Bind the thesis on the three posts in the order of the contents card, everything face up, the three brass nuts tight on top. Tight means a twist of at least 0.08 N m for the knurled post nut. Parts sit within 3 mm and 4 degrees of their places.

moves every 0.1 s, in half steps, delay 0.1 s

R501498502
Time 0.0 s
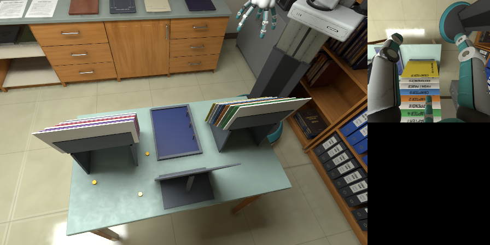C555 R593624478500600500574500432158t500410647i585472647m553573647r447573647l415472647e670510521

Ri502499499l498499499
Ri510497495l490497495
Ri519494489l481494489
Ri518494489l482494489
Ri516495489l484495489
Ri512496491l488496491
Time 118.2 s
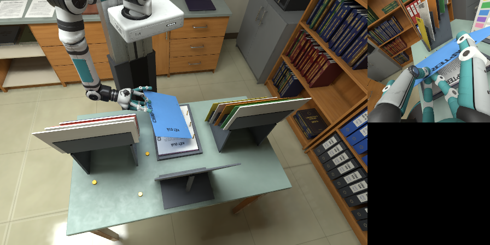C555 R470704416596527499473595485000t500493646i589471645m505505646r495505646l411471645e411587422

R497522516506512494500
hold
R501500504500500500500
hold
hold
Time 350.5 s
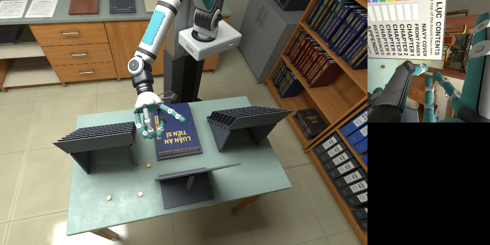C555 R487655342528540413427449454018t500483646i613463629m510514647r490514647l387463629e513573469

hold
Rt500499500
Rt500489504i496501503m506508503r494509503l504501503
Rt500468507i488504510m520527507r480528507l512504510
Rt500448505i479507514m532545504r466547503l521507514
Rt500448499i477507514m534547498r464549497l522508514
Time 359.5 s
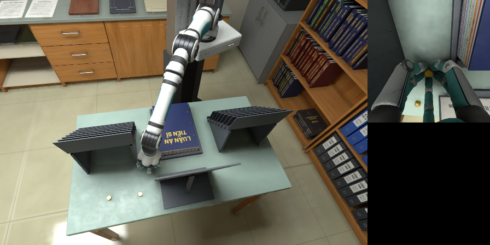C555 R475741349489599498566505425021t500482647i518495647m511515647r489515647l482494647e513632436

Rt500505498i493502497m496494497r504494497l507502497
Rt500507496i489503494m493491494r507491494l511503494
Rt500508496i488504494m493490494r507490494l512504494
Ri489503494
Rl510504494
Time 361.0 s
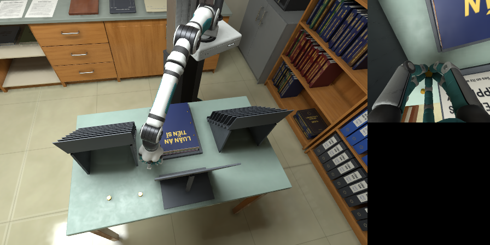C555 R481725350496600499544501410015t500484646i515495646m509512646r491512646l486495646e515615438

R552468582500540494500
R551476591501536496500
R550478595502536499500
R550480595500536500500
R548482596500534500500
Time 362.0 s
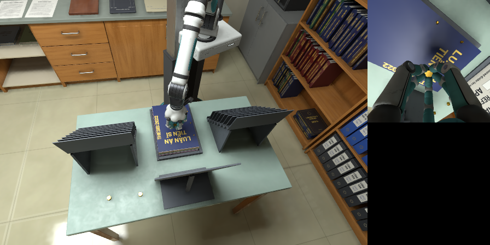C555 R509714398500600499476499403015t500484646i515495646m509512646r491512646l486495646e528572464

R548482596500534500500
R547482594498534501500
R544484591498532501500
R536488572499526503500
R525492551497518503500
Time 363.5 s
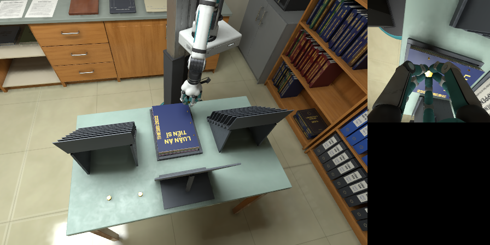C555 R524709427497600497477496403015t500485645i515495646m510512645r491513646l485496646e536560482

R500500500503398503500
R501500502503398503500
R501498502503398503500
R498498501503398503500
R498498501503398503500
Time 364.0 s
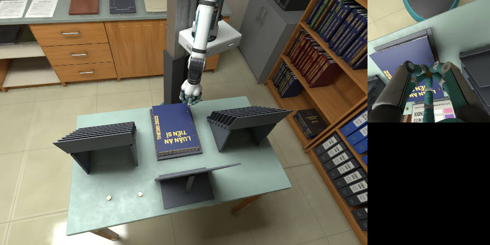C555 R524709427497600497559499419015t500485645i515495646m510512645r491513646l485496646e536560482

R500500500504398505500
R501500502503416503500
R501498502501456502500
hold
R500498500500500500500
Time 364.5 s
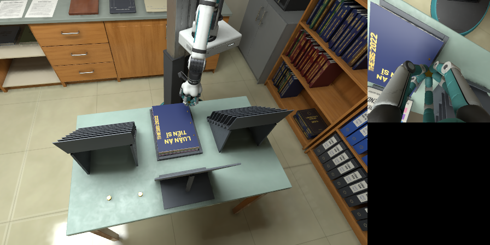C555 R524709427496600496596502473015t500485645i515495646m510512645r491513646l485496646e536560482

hold
Ri490504494m493493495l510503494
hold
R499500503
R498500501
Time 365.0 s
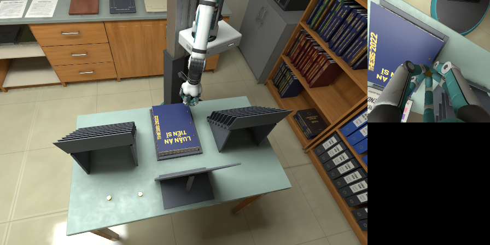C555 R524709427497600497596502473015t500485645i515496646m509513645r491513646l486495646e536560482

R498500501
hold
hold
R501512502
R500528500
R500546500500498500500m495492495r506490493l510505494
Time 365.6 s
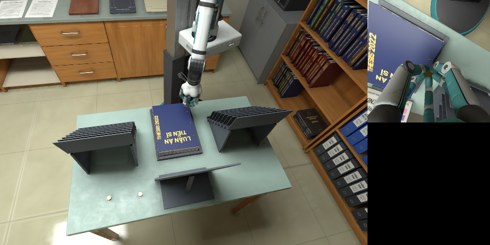C555 R524711427497600497596502473015t500485645i515496646m509513645r491513646l486495646e536561481

R498554501
R498548501
R500536500500496500500
R501522502500478500500
R501512502500458500500
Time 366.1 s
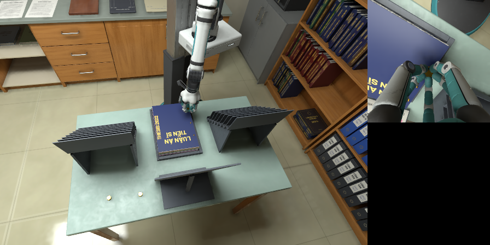C555 R524724427497600497598502480015t500485645i515496646m509512645r491512645l485496646e533568468

R500504500503448501500
R499502498503444501500
R500502500501444502500
R501502504501446502500
R502500506501446502500
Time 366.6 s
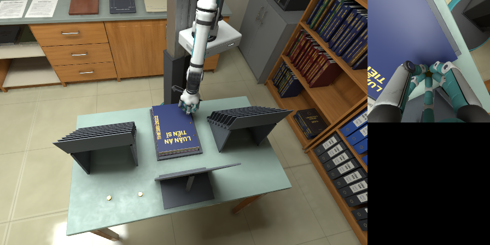C555 R524725427497600497595504530015t500485645i515496646m509512645r491512645l485496646e533569467

R500502506501446502500
R497502505503448501500
R494502502503448501500m494492495r507491494
R497502499501446502500
R499500498501446502500
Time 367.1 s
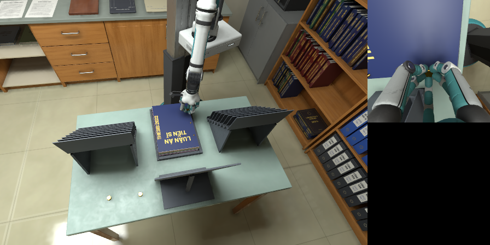C555 R524726427497600497569504573015t500485645i515496646m510512646r491513645l486496645e533569467

R500500500503446501500
R501498502501450502500
R501498502501468502500
Ri488500494m496490495r509492494l509507495
R501498502500498500500
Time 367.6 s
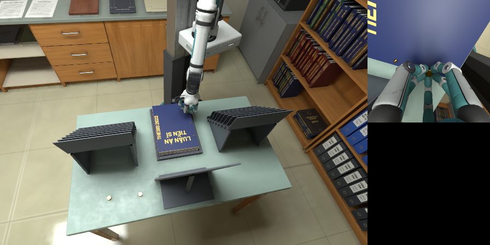C555 R524726427497600497540504592015t500485645i516498646m508514646r490511645l486494645e533569467

hold
hold
R501500502499546498500i488500494m497489495r510493495l509508494
R500502500501592496500
R498502501500610494500
R499502503501612496500i489503494r506491494l509503495
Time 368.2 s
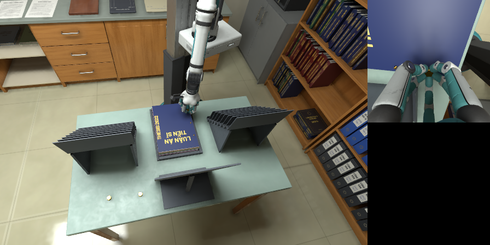C555 R524726427498600498568503574015t500485645i515495646m510512646r493513646l486498645e533569466

R499502503501614496500i489505494m491492494r505490494l509501496
R501500502501612497500i491508494m490494494r504489494l510498495
R501500502501610497500
R501502502501608497500
R499500503500606500500
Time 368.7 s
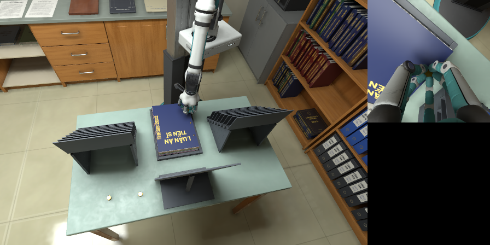C555 R524726427500600500595500469015t500484645i514494646m511511646r492513646l485498645e532570466

R501500502500606500500i491508495m491494495r505490494l511499495
R501500502500606500500
R501500502500606500500
R501500502500604500500
R501502502499604498500
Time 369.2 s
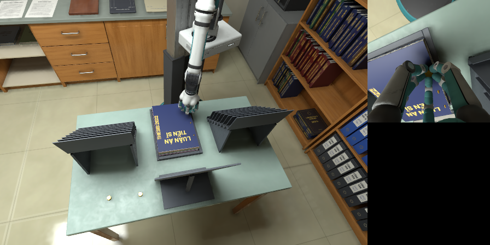C555 R524726427500600500536500407015t500484645i515496646m509513646r491512646l485495646e532570466

R500502500499606498500
R501500502500606500500
R501500502500606500500i491504494m494492494r508490493l511503494
R501500502500606500500
R501500502500606500500
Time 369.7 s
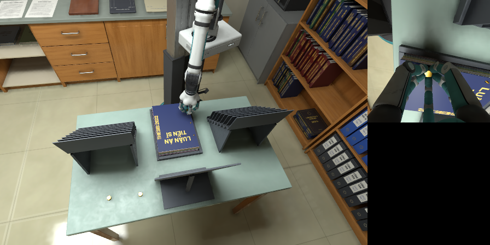C555 R524726427500600500434500425015t500485645i515496646m508513646r491513646l485495646e532570466

R501500502500604500500
R501500502500604500500
R500500500500606500500
R500500500498606501500
R501500502498606501500
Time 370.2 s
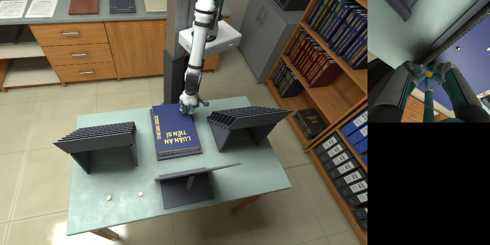C555 R524726427500600501400500503015t500485645i515496645m509513646r491513646l485495646e532570466

R501500502500606500500
R500500500500604500500
R500500500500598500500
R500494500498562501500t500506497m494491494l510503494
R500490500498522501500
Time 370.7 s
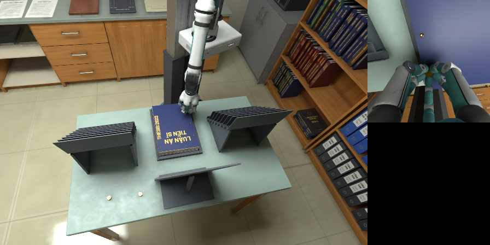C555 R524726427500600500450500587015t500485645i515496645m509513646r491513646l485496646e532570466

hold
R500492500500500500500
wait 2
R500496500t500503499i495502498m496496498r504494497l505501498
R501500502500492500500t500499500i499500500m500499500r500499500l501500500
R499500503500456500500i501500500m501500500r500501500l499500500
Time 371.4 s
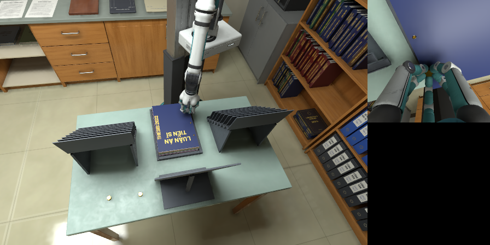C555 R524726427500600500454500589015t500484646i515496646m510513646r491513646l485496646e532570466

R499500503500418500500m500500499
R501500502500398500500t500499499i501500499m501501499r500501499l499500499
R501500502500394500500r499501499
R499500503500394500500t500497500i503499500m502502500r498502500l497499500
R499498503500394500500r498502500l498499500
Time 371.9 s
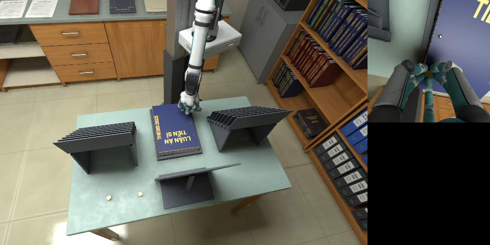C555 R524726427500600500404500528020t500482645i517496645m511514646r489515646l483495646e532570466

R501498502500396500500i502499500r499502500
R501498502500396500500i501499500m501501500r499502500l498499500
R499500503500394500500t500498501i501498501m501501501
R498500501500394500500m501502501l498499501
R500498500500394500500i501499501
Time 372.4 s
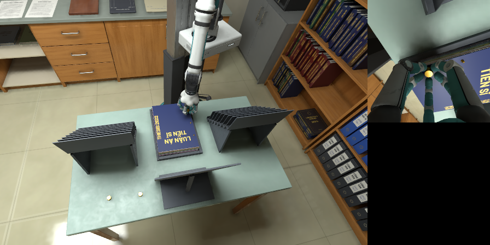C555 R524726427500600500424500435026t500479646i520494646m513517646r488517646l480494646e532570466

R501498502500394500500m500501500
R501498502500396500500
R499498503500396500500
R498498501500394500500
R500500500500394500500
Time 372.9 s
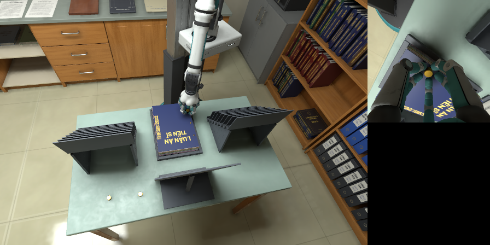C555 R524726427500600500511500401027t500478646i520493647m513518647r488518646l479493647e532570466

R501500502501394502500
R501498502501394502500
R501498502500396500500
R499498503500396500500
R499500503500394500500
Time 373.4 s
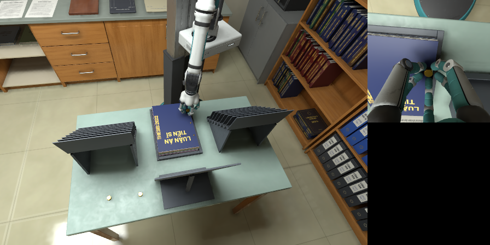C555 R524726427500600500589500455027t500478646i520493647m513518647r488518646l479493647e532570466

R500498500500394500500
R500498500500396500500
R501498502500396500500
R499500503500394500500
R499500503500394500500
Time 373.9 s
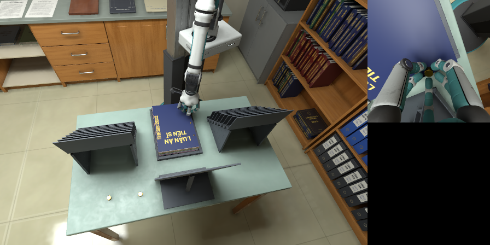C555 R524726427500600500587500549027t500478646i520493647m513518647r488518646l479493647e532570466

R500498500500396500500i499500500m500499500l501500500
R500498500500426500500t500504500i496501500m498497500r502497500l504501500
R501498502500468500500i495502500m497496500l505502500
Rt500505500i495502500m497496500r502497500l505502500
Rt500504500i496501500m497496500r502496500l504502500
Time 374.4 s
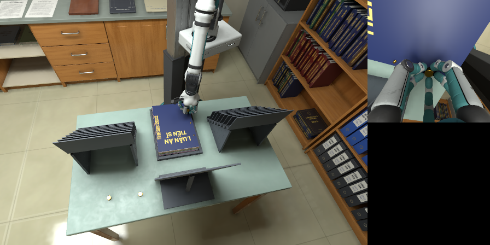C555 R524726427500600501541500591021t500482646i517494647m511515647r489516646l483494647e532570466

Rt500502500i498500499m499499499r501498500l501500499
Rt500502498i494502496m497496497r502497498l505501497
Rt500505497i490503495m495493495r504495496l509502495
Rt500505497i491503495
hold
Rl507502496
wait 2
R498498501498542501500
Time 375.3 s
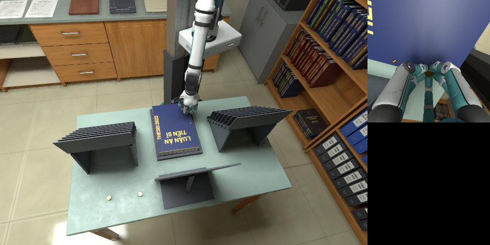C555 R524726427500600500541500591016t500484646i515495646m510513646r491513645l485495646e532570466

R498498501498586501500
R501498502499604498500
R501498502499604498500t500505497i490503495m495493495r504494496l509502495
R501498502500604500500t500507497i489503494m493492495r505493496l510502495
R501498502500604500500t500507496i488504493m493492494l511502494
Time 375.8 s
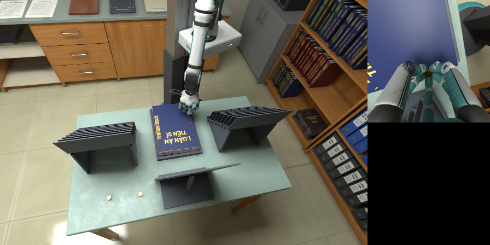C555 R524726427500600500594500534015t500484646i515495646m510512646r491513645l485496646e532570466

R501498502500604500500
R499498503500604500500
R501498502500604500500r505493495
R501498502500606500500
R501498502500604500500
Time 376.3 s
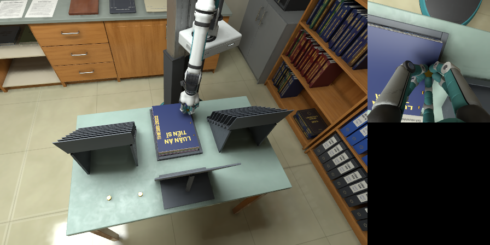C555 R524726427500600500581500441015t500484646i515495646m509512645r490512645l485495646e532570466

R501498502499604498500
R501498502499604498500
R501498502500604500500
R500498500500604500500
R501498502500604500500
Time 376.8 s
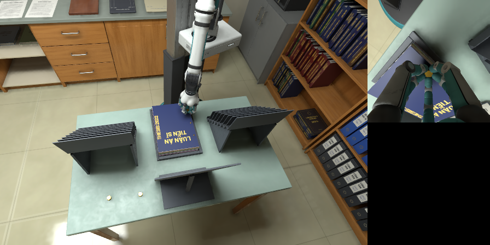C555 R524726427500600500488500401015t500484645i515496646m509512645r490512645l485495646e532570466

R501498502499604498500i489503494m495492495
R501498502499604498500
R500498500500606500500
R500498500500606500500
R501498502500604500500m494492495r506494496
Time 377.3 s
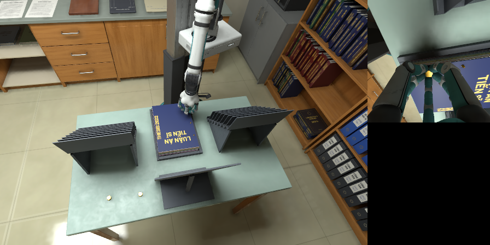C555 R524726427500600500411500455015t500484645i514495646m509512645r490512645l485495646e532570466

R501498502500604500500
R500498500500604500500
R498498501498604501500
R499498503498604501500t500506497i490502495l510502495
R501498502500604500500t500503499i495501498m497497498r502497498l504501498
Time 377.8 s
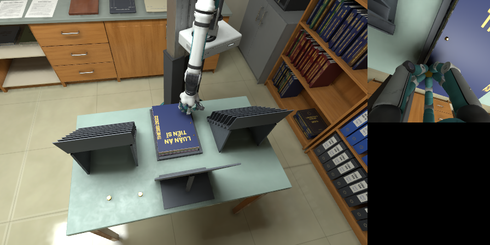C555 R524726427500600500408500539015t500484645i515495646m510512646r491513645l485495646e532570466

R500498500500604500500t500500499i500501500m500501500r499500500l499500500
R500498500500566500500t500499500i501500500r499501500
R501498502500484500500m500501500
R499498503500420500500t500499500i501500500m500501500r500501500l500499500
R499498503500398500500t500498500i502500500m501501500r499501500l498499500
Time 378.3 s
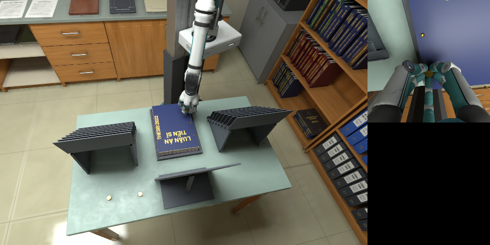C555 R524726427500600500430500572019t500483646i516495647m510514646r490514646l484495646e532570466

R499498503500396500500t500497500i502499499m502502500r499502500l497499500
R501498502500396500500t500498500r499501500
R501500502500396500500t500498500i503499500r499501500l498499500
R500500500500396500500m501502500r499501500l498499500
R498498501500396500500t500498501r499502501
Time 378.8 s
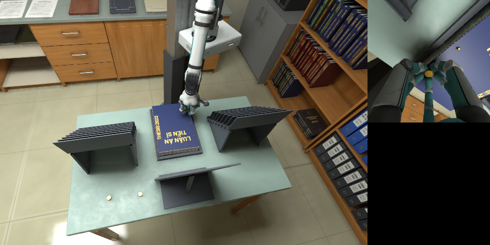C555 R524726427500600500404500473024t500480646i519494646m512516646r488516646l481494646e532570466

R499498503500396500500
R501498502500396500500r499501501
R501500502500396500500i501500500
R500500500500396500500
R499498503500396500500
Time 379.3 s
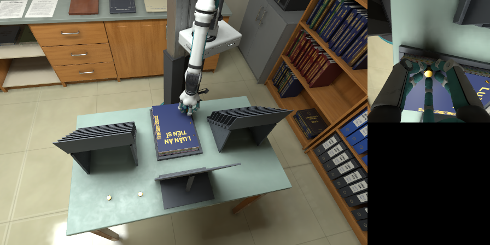C555 R524726427500600500459500409027t500478647i520494646m513517646r487517647l480493646e532570466

R499498503500396500500
R501498502500396500500
R500498500500396500500
R500498500500394500500
R499500503500394500500
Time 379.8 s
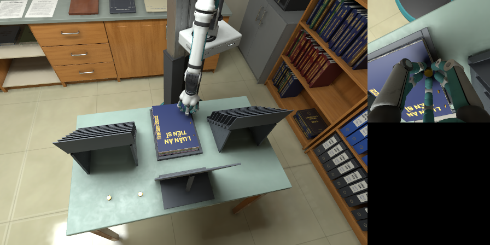C555 R524726427500600500552500415027t500478647i521494646m513517646r487517647l480493646e532570466

R499500503500396500500
R501498502500396500500
R501498502500396500500
R501498502500396500500
R498498501500396500500
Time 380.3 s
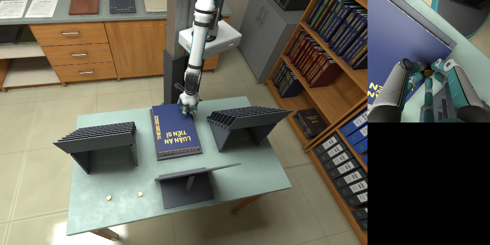C555 R524726427500600500600500506027t500478647i521494646m513517646r487517647l480493646e532570466

R498498501498396501500
R501500502498396501500t500502500i498500500m499499500r501498500l501500500
R501500502500396500500t500505500i496501500m498497500r503496500l504501500
R501498502500398500500i496501500
R498498501500432500500t500505500i496501500m497496500r503496500l504502500
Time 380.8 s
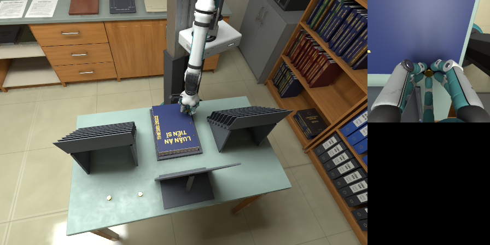C555 R524726427500600500552500585021t500482647i518494647m511516646r489515647l482494646e532570466

R499498503500472500500i496501500m497496500l504502500
Rt500502499i498501499m499498499r502497498l502501499
Rt500505497i494502496m497495496r505494495l506502496
R501500502500504500500t500506496i493502495m496495495r506493494
R501500502500536500500r505494496
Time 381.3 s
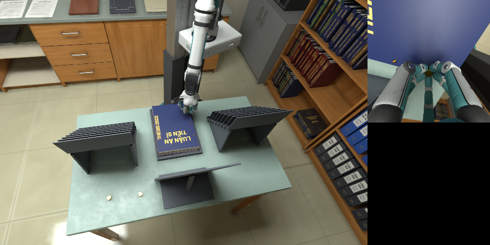C555 R524726427500600500542500591016t500484646i515495645m510513645r491512646l485495645e532570466

R501498502500576500500t500505497i495502497m497496497
R499498503500598500500i494502497m496496497
R499498503500604500500t500506497i493503497m495495497r505493496l507501497
R501498502500604500500t500507496i492504495m494494496r506491494l509502495
R501498502500604500500
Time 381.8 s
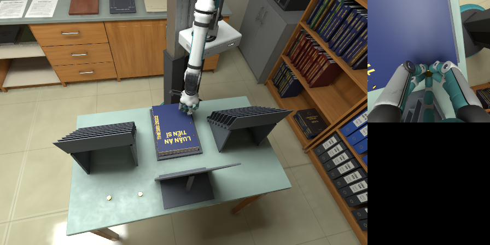C555 R524726427500600500596500529015t500484646i515495645m510513645r491513646l485495645e532570466

R501498502500604500500
R501498502500604500500l509501496
R501498502500604500500i492503496
R501496502500604500500
R501496502500606500500
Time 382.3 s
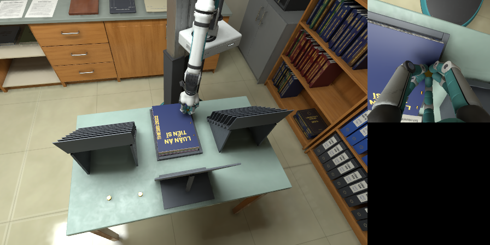C555 R524726427500600500578500437015t500484646i515495645m510513645r491512646l485495645e532570466

R501498502500606500500
R501498502500604500500
R501498502500604500500
R501498502500604500500
R501498502500604500500
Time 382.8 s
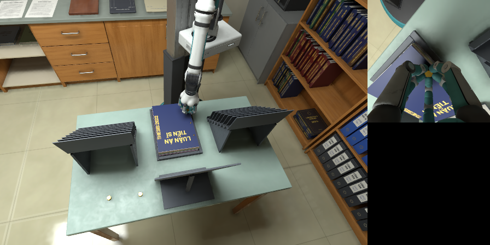C555 R524726427500600500491500400015t500484646i515495645m509513645r491512646l485495645e532570466

R499498503499604498500
R499498503499604498500
R501496502500604500500
R500498500500604500500
R500498500500604500500
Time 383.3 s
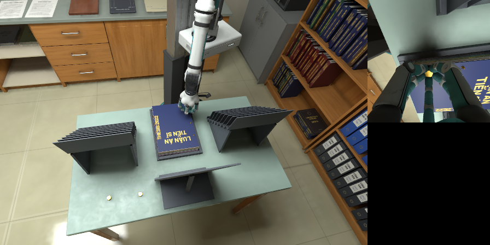C555 R524726427500600500418500443015t500484646i515495645m510513645r491512646l485495645e532570466

R501496502500606500500
R501498502498604501500m494494496r505491495l509502495
R500498500498604501500
R500498500500604500500
R500498500500604500500t500504498i496501498m497497498r503495497l505501497
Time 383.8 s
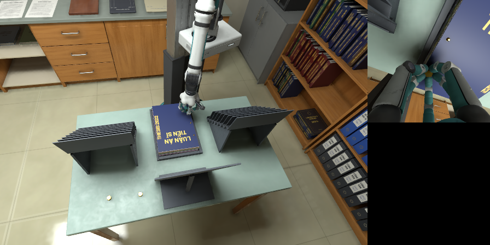C555 R524726427500600500411500545015t500484646i515495645m509513645r491512646l485495645e532570466

R499498503500604500500t500499500i500499500m500499500r501500500l500500501
R499498503500578500500i501500500m501500500r500501500l499500500
R501498502500502500500t500499500i501500500m501501500
R500498500498430501500r499501499l500499499
R500498500498400501500t500499500i501500500m500501500l499499500
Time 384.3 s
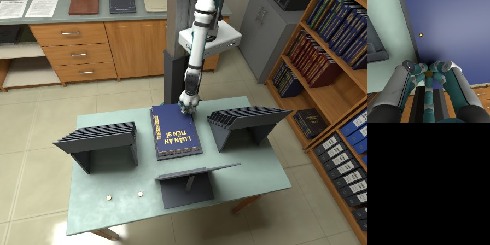C555 R524726427500600500426500567019t500483646i516495646m511514646r490514646l484495646e532570466

R499498503500396500500t500498500i502499500m501502500r499502500l497499500
R499498503500396500500r499502500
R501500502500396500500t500498500
R501500502500396500500t500498500i502499500m501501500r499502500l498500500
R501498502500396500500i502500501m501502501r499502501l498500501
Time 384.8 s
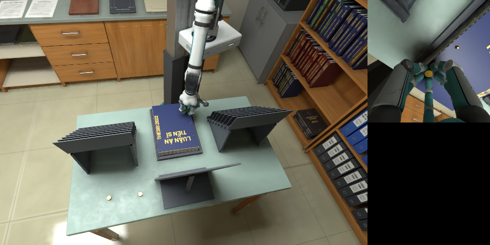C555 R524726427500600500401500486023t500480646i518494646m512516646r489516646l481494646e532570466

R498498501500396500500t500498501i502500501
R498498501500396500500r499501501
R501500502500396500500
R501498502500396500500
R501498502500396500500
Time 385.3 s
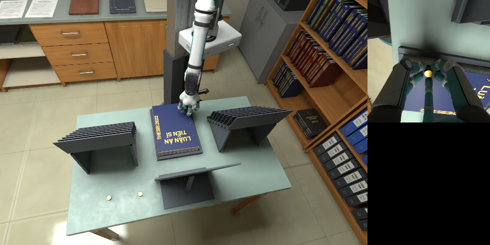C555 R524726427500600500464500407027t500478647i520494647m512517647r487518647l479494647e532570466

R498498501500396500500
R498500501501394502500
R499500503501394502500
R501498502500396500500
R501498502500396500500
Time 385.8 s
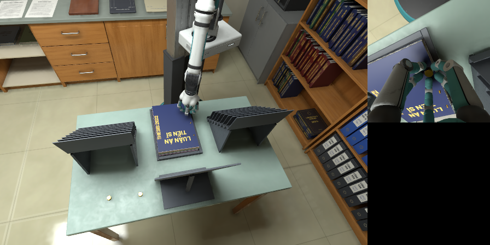C555 R524726427500600500550500413027t500478647i520494647m512517647r487518647l479494647e532570466

R501498502500396500500
R501498502500396500500
R500498500500396500500
R498500501500396500500
R499500503500396500500
